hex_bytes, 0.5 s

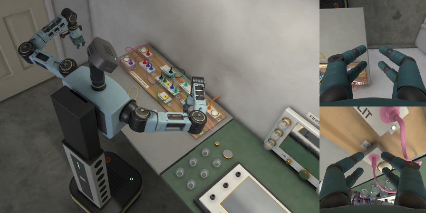R 295 1423 1063, -1 96 -29, 100 0 -5, 31, tips 19 -24 131, 19 23 131, -19 28 132, -19 -28 131. L -420 1272 1463, 9 99 7, -62 0 79, 23, tips 19 19 131, 19 -20 131, -19 -20 131, -19 19 131. Base. Camera 1500, 6 79 61, 100 -7 0

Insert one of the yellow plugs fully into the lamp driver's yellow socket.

6CF7935028028417FAB7E8008008008008008008007A480280085C7F865F34183F7DC9AF467D418007FD8088007F980D8007F780D80080680D800800800
